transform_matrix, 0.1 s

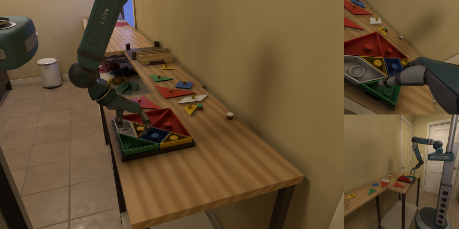R 376 -19 86, 0 0 -100, 99 -11 0, 65, tips 55 17 123, 20 106 124, 5 89 128. Base. Camera 266 -731 532, 29 83 -48, 94 -34 -1
matrix: 0.109 0.994 0.000 0.376 0.994 -0.109 0.002 -0.019 0.002 0.000 -1.000 0.086; gripper: 0.065; thumb: 0.055 0.017 0.123; index: 0.020 0.106 0.124; middle: 0.005 0.089 0.128
base: 0.000 0.000 0.000

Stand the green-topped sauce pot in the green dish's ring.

matrix: 0.109 0.994 0.000 0.376 0.994 -0.109 0.003 -0.019 0.003 -0.001 -1.000 0.086; gripper: 0.096; thumb: 0.019 -0.010 0.124; middle: 0.005 0.104 0.126
